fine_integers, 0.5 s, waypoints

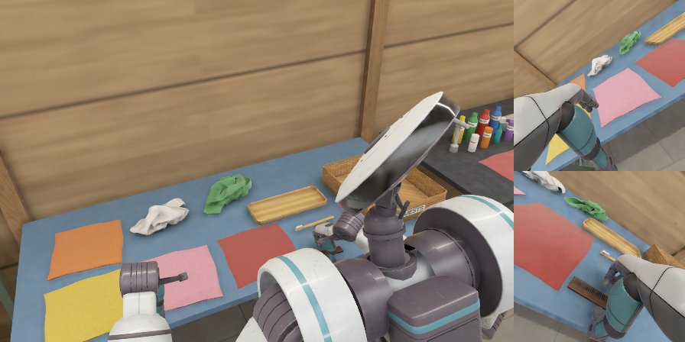R 599 -188 806, -1 0 -100, 100 -7 -1, 28, tips 24 25 134, 24 92 135, 9 55 93. L 501 426 956, 0 0 -100, -100 0 0, 119, tips 21 14 152, 30 -130 154, 6 -130 154. Base. Camera -342 420 1898, 78 -30 -55, -38 -92 -4
59881,-18828,80646,-22912,-21427,42,2789,2404,2485,13356,2443,9175,13550,878,5452,9301,50142,42588,95649,22210,-22212,-2,11900,2139,1352,15194,2990,-12960,15360,575,-13010,15448,0,0,0

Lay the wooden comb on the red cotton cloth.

59881,-18828,80046,-22822,-21529,43,2763,2410,2477,13348,2458,9146,13472,901,5451,9262,50133,42581,95653,22210,-22213,-1,11900,2140,1350,15194,2990,-12958,15361,575,-13009,15449,-14,-4,1
